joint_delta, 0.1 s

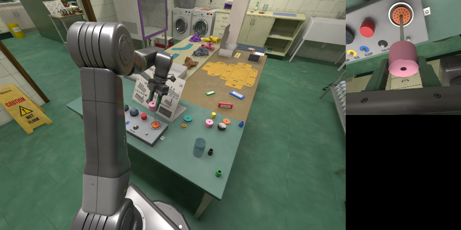R joints 60 42 64 14 93 36, 307 -446 217, 6 40 -91, -99 14 0, 46. Torso joints 472. Base. Head -52 45. Camera -119 -67 696, 43 -56 -71, -79 -62 0

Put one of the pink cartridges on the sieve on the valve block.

R499505505500491498494
